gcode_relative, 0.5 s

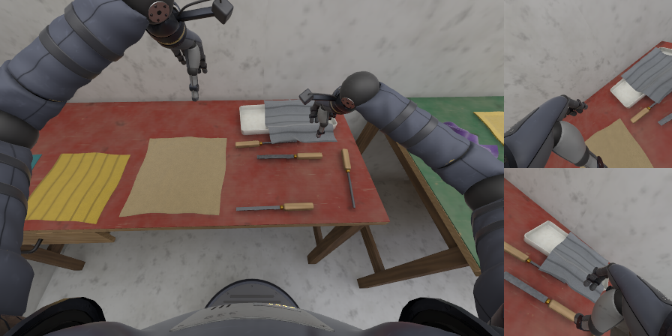R 603 -204 963, 0 0 -100, 100 3 0, 50, tips 15 15 124, 24 79 125, 6 79 125, -10 40 66, -21 39 60. L 584 130 1127, 0 0 -100, -100 0 0, 96, tips 15 12 123, 21 -106 124, 4 -106 125, -13 -107 122, -28 -104 102. Base. Head 0 54. Camera 123 0 1406, 58 0 -81, 0 -100 0

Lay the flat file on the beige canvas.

T1 G91 G1 X4.8 Y6.6 Z-70.5 A0.0 B0.2 C0.5 S50.1
